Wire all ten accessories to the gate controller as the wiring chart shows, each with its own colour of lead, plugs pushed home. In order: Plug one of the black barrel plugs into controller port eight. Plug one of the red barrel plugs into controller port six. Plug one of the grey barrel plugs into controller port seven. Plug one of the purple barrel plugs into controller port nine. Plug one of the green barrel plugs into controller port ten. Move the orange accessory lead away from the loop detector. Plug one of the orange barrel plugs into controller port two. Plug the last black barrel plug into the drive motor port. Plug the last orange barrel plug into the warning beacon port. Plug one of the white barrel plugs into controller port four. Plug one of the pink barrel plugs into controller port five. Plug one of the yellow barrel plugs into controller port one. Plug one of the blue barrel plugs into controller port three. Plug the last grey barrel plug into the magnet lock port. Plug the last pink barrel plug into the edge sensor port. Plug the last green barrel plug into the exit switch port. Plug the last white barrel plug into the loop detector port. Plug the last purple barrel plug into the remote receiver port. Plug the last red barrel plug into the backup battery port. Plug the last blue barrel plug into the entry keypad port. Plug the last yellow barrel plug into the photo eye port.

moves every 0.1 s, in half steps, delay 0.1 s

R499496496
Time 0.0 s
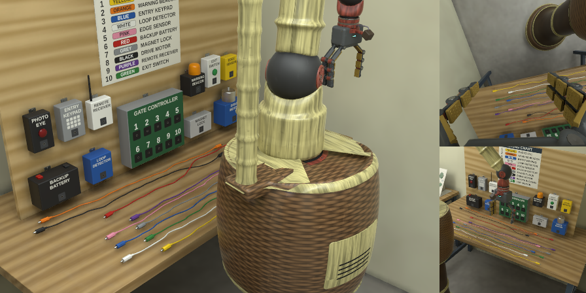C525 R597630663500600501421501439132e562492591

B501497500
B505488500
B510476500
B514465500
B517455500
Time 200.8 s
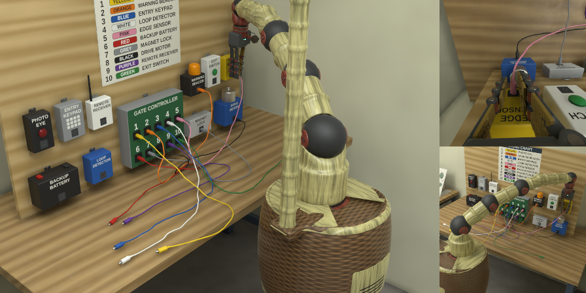C525 R518668806494600506435500424023e548604700

R513486482500504500500
R531474467500512500500
R547472452502522500500
R552486445502532500500
R549504443500536500500
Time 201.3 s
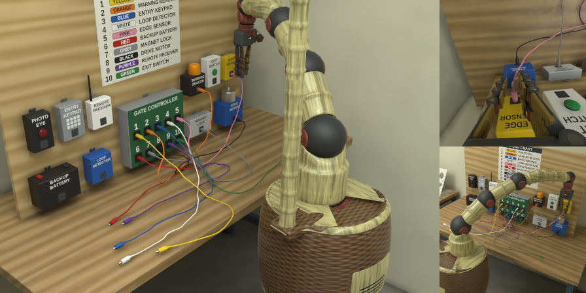C525 R525665799494600507427501432023e552591693

R544518448500536500500
R541526451500538500500
R540528449500538500500
R540530449500538500500
R540530449500536500500
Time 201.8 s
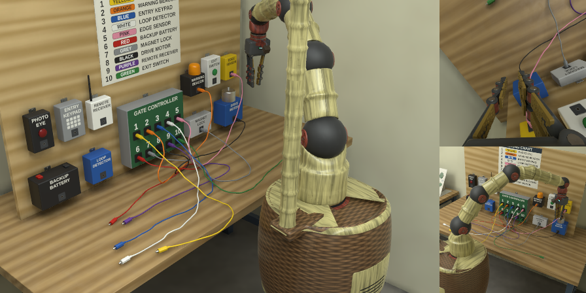C525 R537672785496599509407500462023e558576680

R538530449500536500500
R538532449500538500500
R540532449500538500500
R541532451500536500521
R539530451500536500500
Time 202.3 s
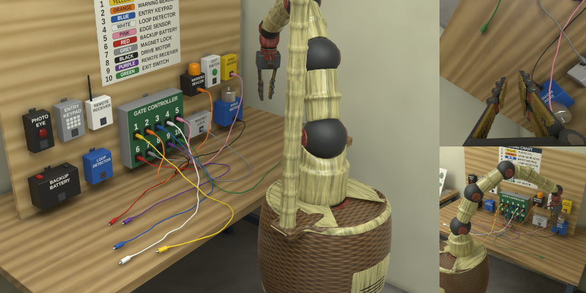C525 R548682772499599511400499497023e562569671

R539532451498538498500
R539532451500538498500
R538532449500536500500
R540530449500536500500
R541532451500538500500
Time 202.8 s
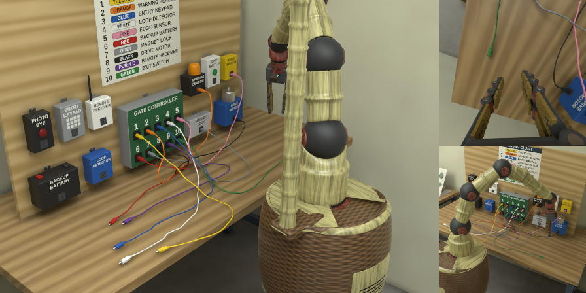C525 R558692759502599511405499532042e566566664

R539532451500538500500
R537534451500536498500
R535538454500532498500
R533544456500528500500
R525542467500518500500
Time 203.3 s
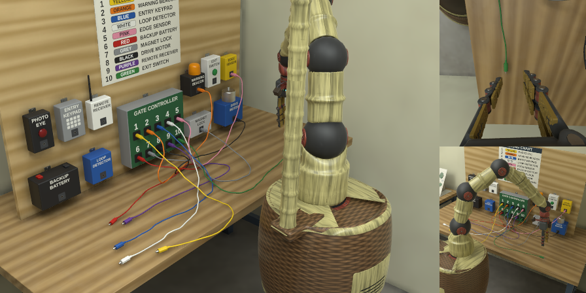C525 R568702747506599509421499561044e569565661

R515536481
R506522489500502498500
R501506494
hold
hold
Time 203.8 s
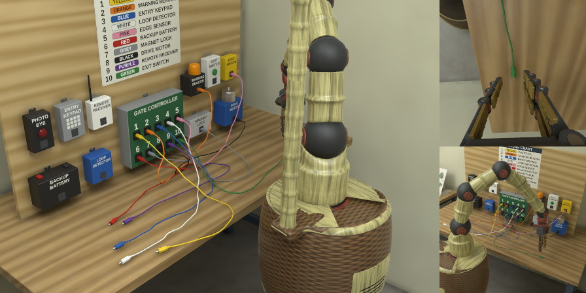C525 R571710743507599509425499566044e570567662

hold
hold
hold
R500494500
hold
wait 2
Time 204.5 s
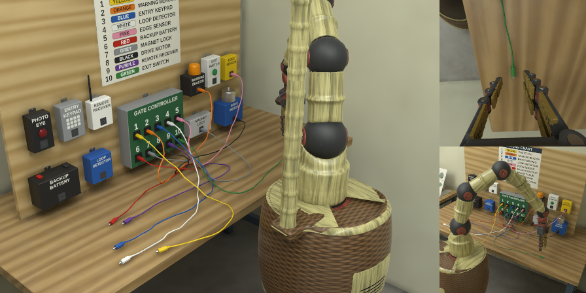C525 R571709744507599509425499566044e570567662

R499520496500500500479
R499542496
R500560498
R500562498
R499556496
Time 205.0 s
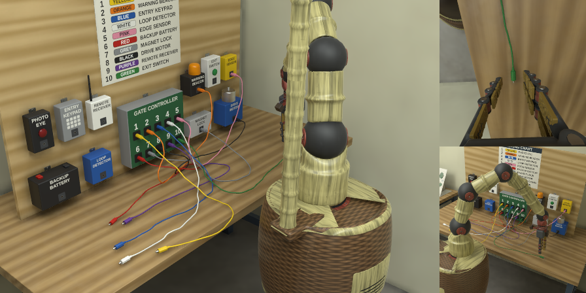C525 R571718744507599508425500566044e570572667

R500542498
R499528496
R499518496
hold
R500500498
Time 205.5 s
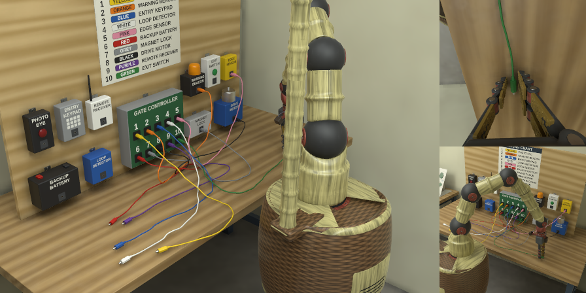C525 R571729744507599508425500566023e570578673

hold
hold
R500500498500500500477
hold
hold
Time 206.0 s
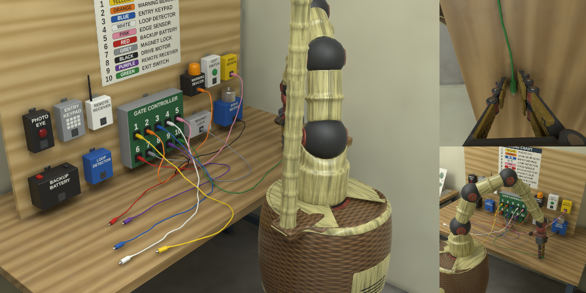C525 R571729744506599509425499566023e570578673

hold
hold
hold
R501498496
hold
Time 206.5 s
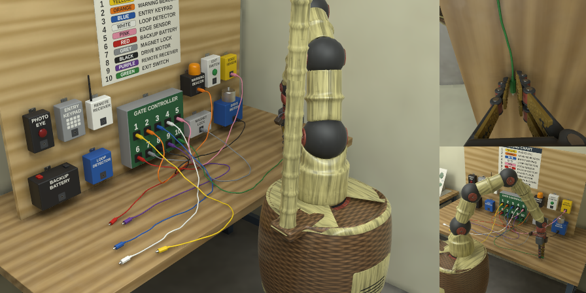C525 R571730744506599509425499566013e570578673

hold
hold
R498482498500498500500
R494454501500492500500
R487430506500482500500
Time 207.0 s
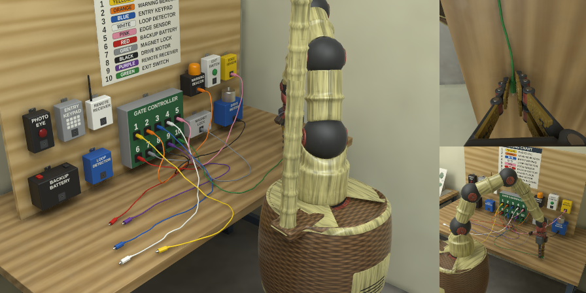C525 R571727744506599509424499565012e570578672

R475424510500470500500
R462430518500464500500
R455438524500464500500
R451444524500464500500
R447448523500462500500
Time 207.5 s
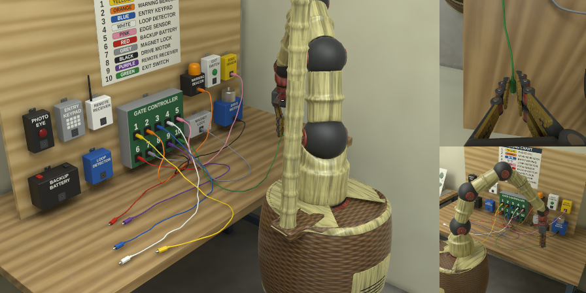C525 R562710749504599511408499540012e567569665

R447450523500462500500
R445450525500462502500
R445450525500462502500
R445450525500462500500
R447452525500464500500
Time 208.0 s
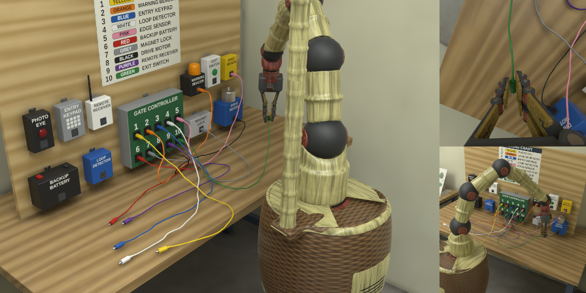C525 R547697756500599511400500504012e563567664

R445450525500464502500
R447452523500462502500
R445450523500462500500
R445450525500462500500
R445452525500462502500
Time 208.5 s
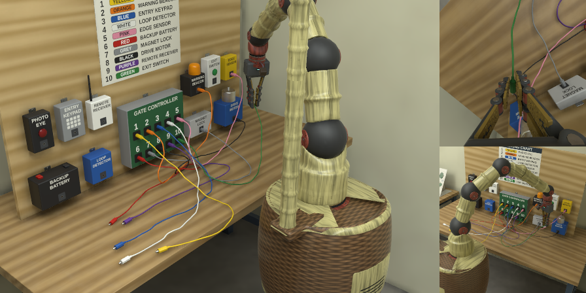C525 R532684764497599510405500469012e558567665

R445452525502462502500
R447452523502464500500
R445450523500464500500
R443456526500462502500
R442462530500466502500
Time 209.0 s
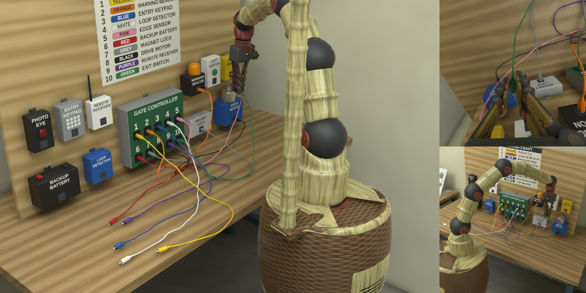C525 R517671771493599509422500438012e552569669

R441472534500472500500
R445484533502480500500
R456500528502490502500
R474504516
R491500506
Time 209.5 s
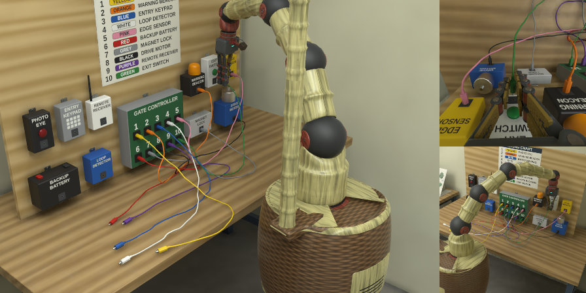C525 R503668780492599507435500424012e545577678

hold
hold
hold
hold
hold
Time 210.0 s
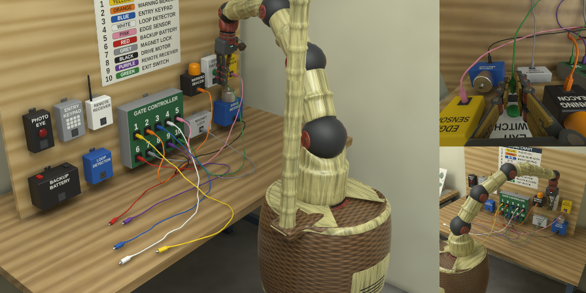C525 R503668781491599508435500424012e545578678

hold
R501496496
hold
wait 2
R498498498
R494496501500498498500
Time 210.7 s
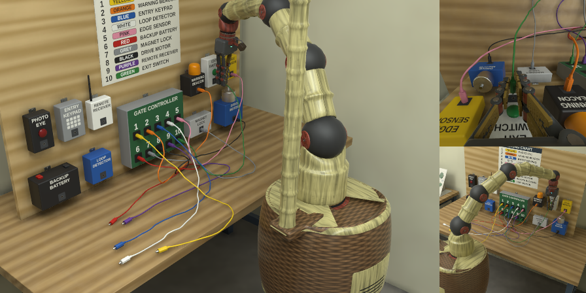C525 R503668781491599508435500424012e545578678

R492496503
R492496503500500500500
R492496503
R492494503
R492494503
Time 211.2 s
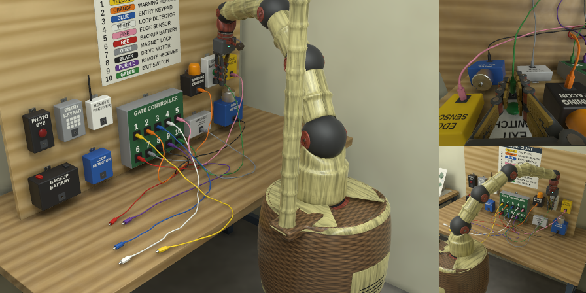C525 R501668782492599507436500424012e543580680

R491494506
R491494506
R489494508
R487494508
R486494510
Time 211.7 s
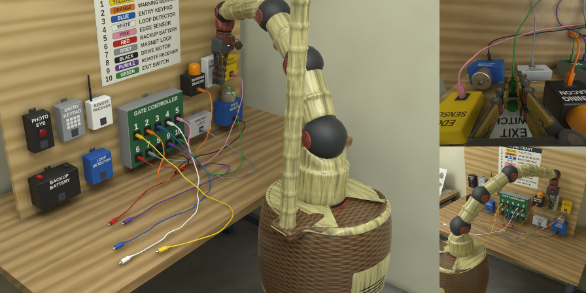C525 R500668783493600506436500423012e542583682

R487494510
R491494506
R494494503
R496496501
R500496498
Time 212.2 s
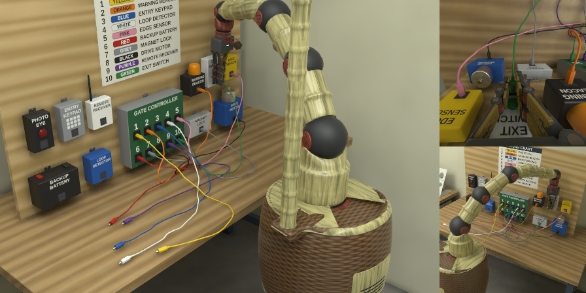C525 R499668784492599506436500423012e542583683

R503498495
R503498493
hold
R503496493
hold
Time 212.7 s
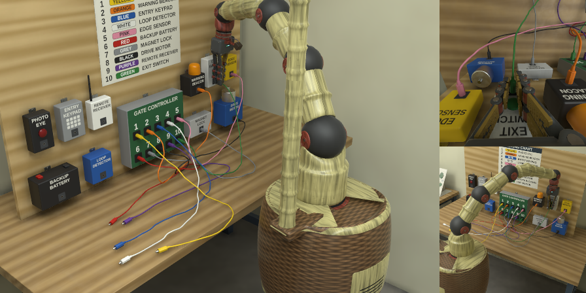C525 R499668784492599508436500424012e543581681

hold
R501494496500500500500
hold
hold
hold
R501496496500500500511
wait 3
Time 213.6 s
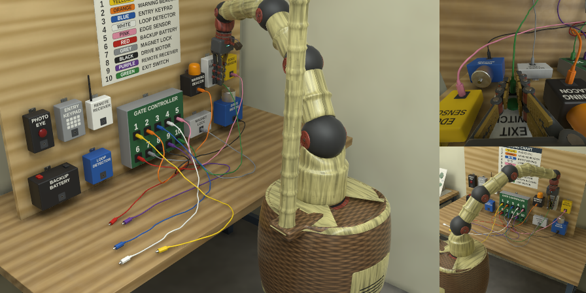C525 R499668784491599508435500424012e543581681

hold
hold
R505490491
R520476472500498500500
R530462448500496500500
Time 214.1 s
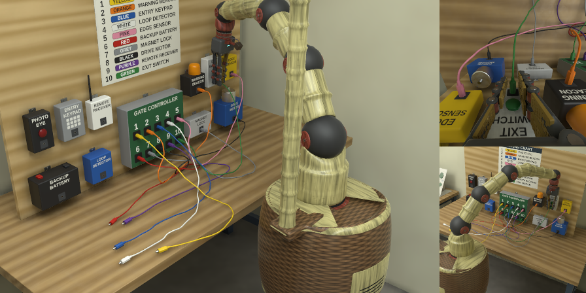C525 R500668783491599507435500424023e543581681

R527458420500492500500
R516468400500486500500
R499484393500482500500
R484498391498480498500
R474508393498478498500
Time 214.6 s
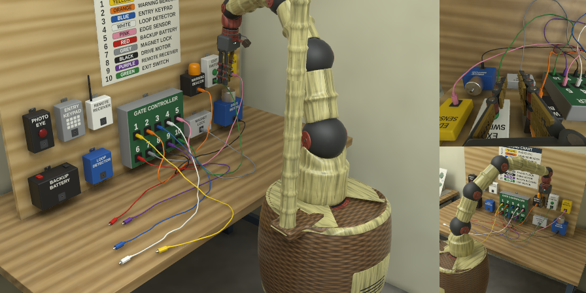C525 R504660762490599508443501418023e549564662

R471512395498476498500
R469516396498476498500
R467518396498478498500
R465518398498478500500
R465518398498476500500
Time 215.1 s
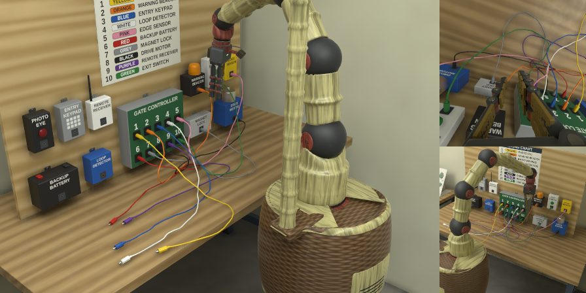C525 R496665734490599505462501408023e549556645

R465520400498478500500
R463522401498478500500
R463520401498476500500
R465520400498476500500
R465520400498478500500
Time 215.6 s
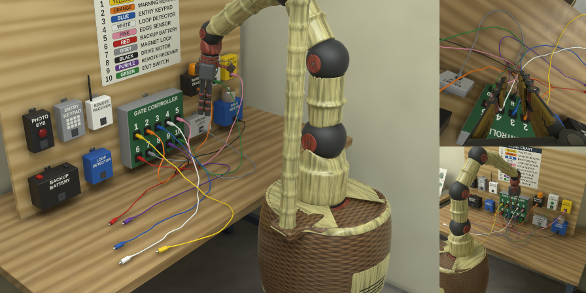C525 R485671706490599503483501401023e549552632

R465520400498478500500
R465520400498478500500
R465520400498478500500
R464518403498476500500
R466520402498476500500
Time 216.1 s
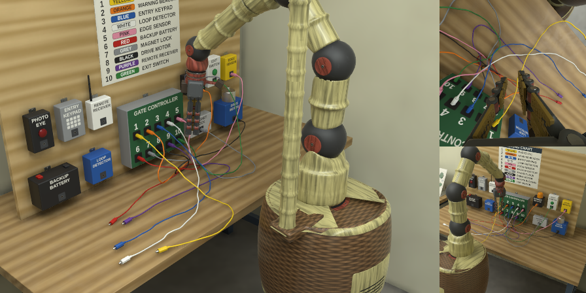C525 R474678679491600501504502400023e548551622

R466520402498478500500
R465520400498478500500
R463520401498478500500
R463520401498478502500
R463520401496476501500
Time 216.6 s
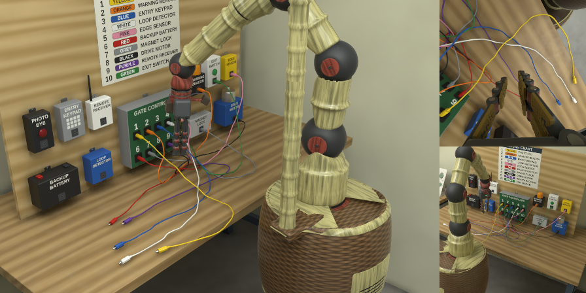C525 R463684652492600500525502403023e544552616

R465520400496476501500
R464520403498478500500
R463520401498478502521
R463520401498478502500
R463520401498478500500
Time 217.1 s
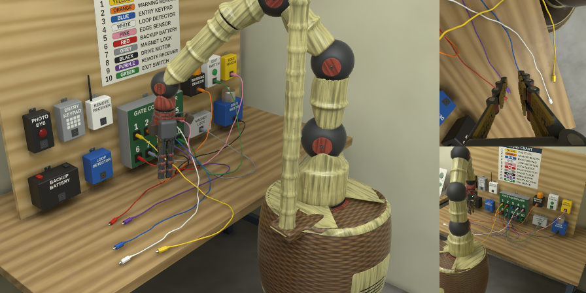C525 R453691625493600498546501411023e537554610

R463520401498478500500
R461520401498478500500
R464522403498478500500
R464524403498478500500
R464526403498482502500
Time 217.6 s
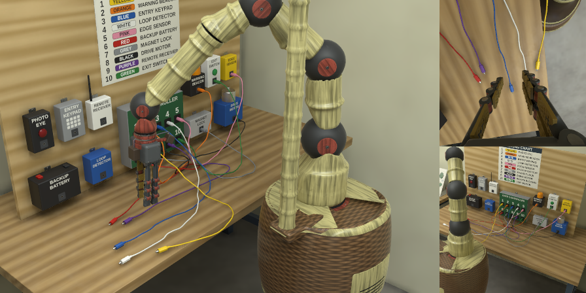C525 R442698598494600497563501423044e525559601

R464526407496486503500
R468528416496490501500
R474530431
R482530450498498502500
R489524471
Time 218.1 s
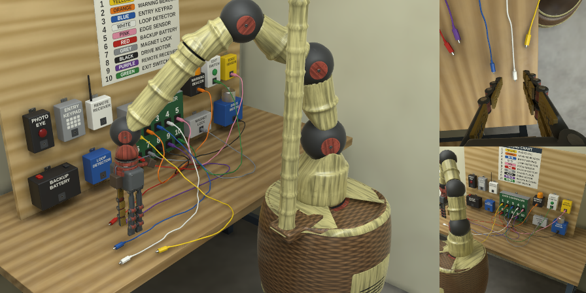C525 R433706574495600496572500431044e514567591

R496512488
hold
hold
hold
hold
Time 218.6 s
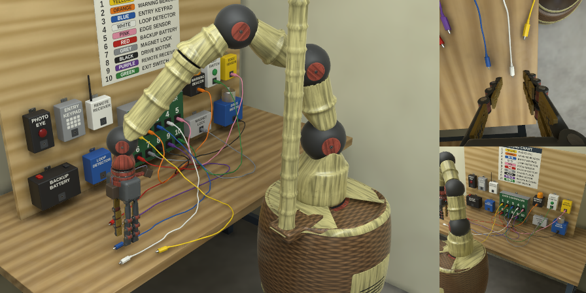C525 R431710571494600495572501431044e511569589

hold
R504496501
hold
hold
hold
R505518503500498500479
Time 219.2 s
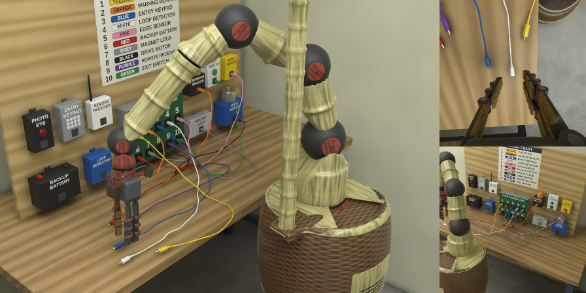C525 R431710571494600495572501431044e511569589

R507542507500496500500
R507560507500494500500
R505560505500494500500
R507554503
R506542501
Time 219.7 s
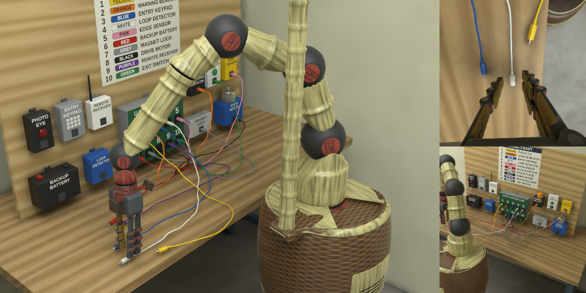C525 R432724572495600495575500434036e505575589

R504528501
R502516500
R502506500
hold
hold
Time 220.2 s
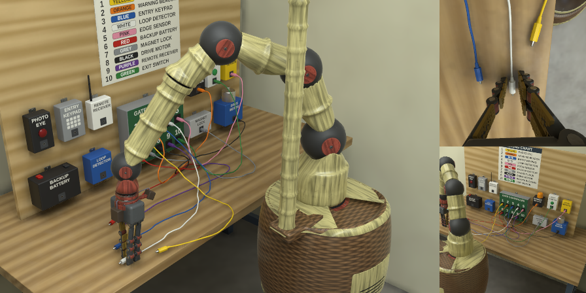C525 R432730572495600495575500434023e502579588

R502500500500500502477
hold
hold
hold
hold
hold
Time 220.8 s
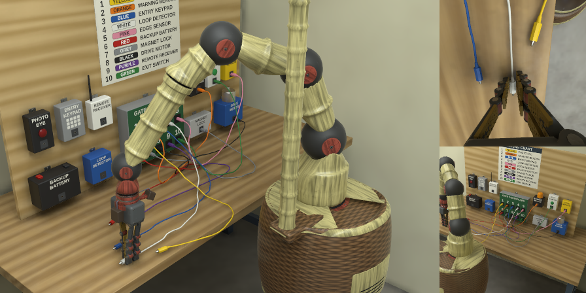C525 R432730572495600495575501434013e502579588

hold
hold
R503484504500502500500
R499456508500508500500
R495436521500518500500
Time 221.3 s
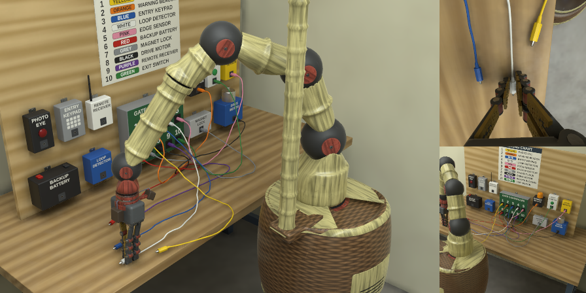C525 R432729572495600495575501433012e502579588

R492434540500528500500
R487448557500534500500
R483464568500536500500
R483478572500536500500
R481482572500538502500
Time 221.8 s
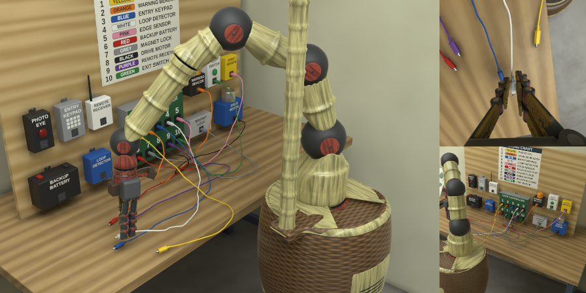C525 R429715585493600496555500416012e508572595

R482486574502538502500
R484488574502536502500
R484492574500536500500
R484494576500538500500
R484494576502538502500
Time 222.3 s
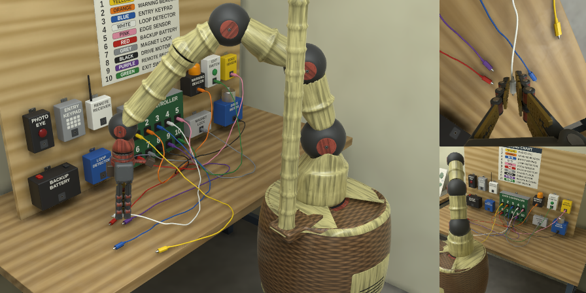C525 R424713605491600498523500403012e507572604

R484494574502536502500
R484494574502536502500
R482494574502536502500
R482496574500536502500
R484496576500538502500
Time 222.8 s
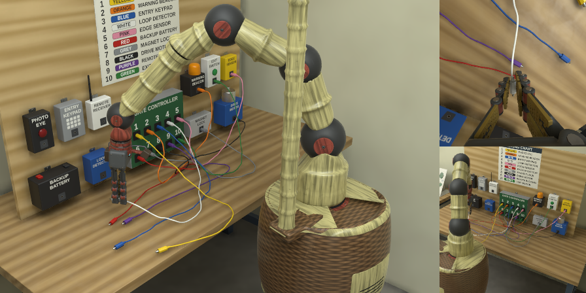C525 R419712626491600501488500401012e504574613

R484498576502538502500
R482496574502536502500
R481498572502536500500
R480498574502536502500
R475502571500534502500
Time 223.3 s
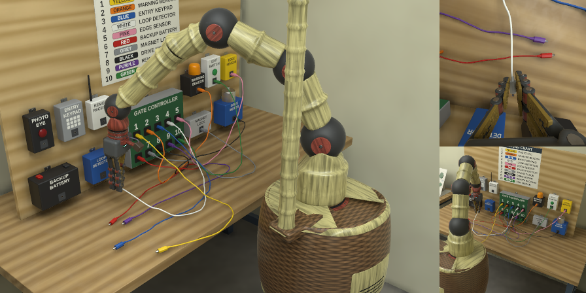C525 R414712647491600504454500411012e500578622

R471508568500528502500
R471512557502518502500
R474512541502508502500
R482506523
hold
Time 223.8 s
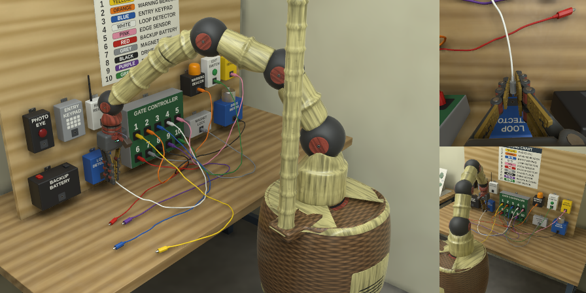C525 R406716664492599506436500423012e494587630

R502496502500500500500
hold
hold
hold
R500496500
